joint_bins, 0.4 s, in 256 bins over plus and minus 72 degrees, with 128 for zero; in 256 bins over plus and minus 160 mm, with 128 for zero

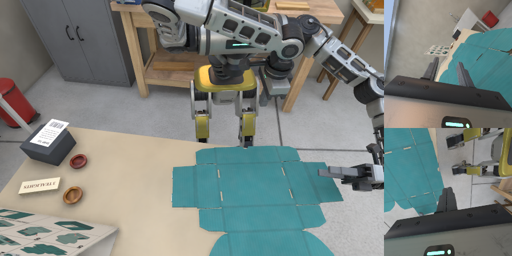R joints 134 6 -110 103 -40 72 -11, 300 35 220, -13 0 -99, -99 0 13, 0. L joints 65 44 -90 49 -1 95 -4, 484 205 99, -16 -98 6, -36 0 -93, 44. Torso joints 334. Base. Camera 785 -211 681, -65 4 -76, 6 100 -1

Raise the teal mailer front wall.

114 130 140 132 107 134 144 93 128 133 128 140 128 121 129 101 128 128 128 128
